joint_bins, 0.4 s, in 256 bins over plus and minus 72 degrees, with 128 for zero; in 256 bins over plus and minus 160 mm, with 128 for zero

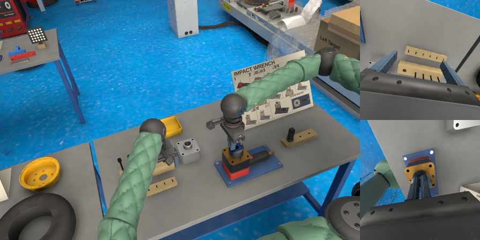R joints 85 15 -87 110 -95 93 16, 604 157 173, 0 -1 -100, 98 -18 0, 6. L joints 80 74 -81 116 87 -90 -147, 662 448 172, 0 0 -100, 16 99 0, 110. Torso joints 660. Camera 3 675 1035, 66 -33 -67, -52 -85 -9

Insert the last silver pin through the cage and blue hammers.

127 128 128 128 127 128 128 1 128 128 128 128 128 128 128 255 128
